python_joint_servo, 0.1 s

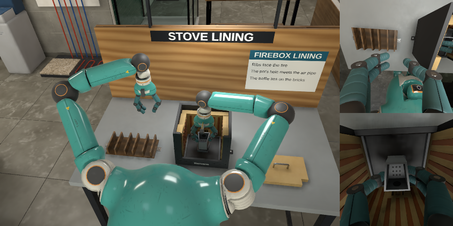R joints 120 60 -84 112 106 -83 -14, 436 -102 94, -1 0 -100, -1 100 0, 42, tips 0 -29 145, 12 28 146, -12 31 146. L joints 147 68 -92 102 -52 95 -25, 420 137 271, 0 -1 -100, 0 -100 1, 29, tips 0 23 145, 12 -23 147, -12 -22 146. Torso joints 426. Base. Camera -442 -158 1038, 73 17 -66, 17 -98 -7
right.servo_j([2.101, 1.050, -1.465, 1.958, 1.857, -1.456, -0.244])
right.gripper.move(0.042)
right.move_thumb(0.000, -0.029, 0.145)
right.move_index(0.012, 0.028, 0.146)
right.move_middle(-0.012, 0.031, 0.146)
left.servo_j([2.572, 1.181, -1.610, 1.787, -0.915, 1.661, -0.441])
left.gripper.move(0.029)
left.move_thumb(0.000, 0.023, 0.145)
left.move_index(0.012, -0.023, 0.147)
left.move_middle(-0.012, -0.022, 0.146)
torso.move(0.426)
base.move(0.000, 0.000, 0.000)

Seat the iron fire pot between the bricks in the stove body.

right.servo_j([2.097, 1.046, -1.466, 1.946, 1.853, -1.456, -0.251])
right.gripper.move(0.027)
right.move_thumb(0.000, -0.003, 0.135)
right.move_index(0.012, 0.009, 0.141)
right.move_middle(-0.012, 0.006, 0.139)
left.move_index(0.012, -0.023, 0.146)
